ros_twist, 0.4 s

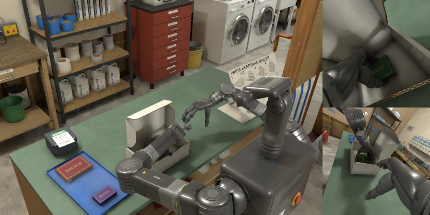R 499 -252 977, 2 38 -93, 47 81 34, 96, tips 15 -12 123, 21 104 125, 4 106 125, -13 107 122, -28 104 103. L 526 -36 884, 1 1 -100, -100 2 -1, 70, tips 15 -5 125, 22 -90 126, 4 -90 125, -12 -85 120, -28 -87 109. Base. Camera -290 721 1869, 61 -57 -54, -68 -74 1

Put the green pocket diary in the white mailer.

right_twist: {linear: {x: 0.000, y: 0.000, z: 0.000}, angular: {x: 0.00, y: 0.00, z: 0.00}}
right_gripper: {position: 0.096}
right_thumb: {thumb_x: 0.000, thumb_y: 0.000, thumb_z: 0.000}
right_index: {index_x: 0.000, index_y: 0.000, index_z: 0.000}
right_middle: {middle_x: 0.000, middle_y: 0.000, middle_z: 0.000}
right_ring: {ring_x: 0.000, ring_y: 0.000, ring_z: 0.000}
right_little: {little_x: 0.000, little_y: 0.000, little_z: 0.000}
left_twist: {linear: {x: 0.000, y: 0.000, z: 0.000}, angular: {x: 0.00, y: 0.00, z: 0.00}}
left_gripper: {position: 0.076}
left_thumb: {thumb_x: 0.000, thumb_y: 0.027, thumb_z: 0.000}
left_index: {index_x: -0.001, index_y: -0.021, index_z: 0.000}
left_middle: {middle_x: 0.000, middle_y: -0.016, middle_z: 0.000}
left_ring: {ring_x: -0.001, ring_y: -0.012, ring_z: -0.001}
left_little: {little_x: 0.000, little_y: -0.007, little_z: -0.003}
cmd_vel: {linear: {x: 0.000, y: 0.000}, angular: {z: 0.000}}
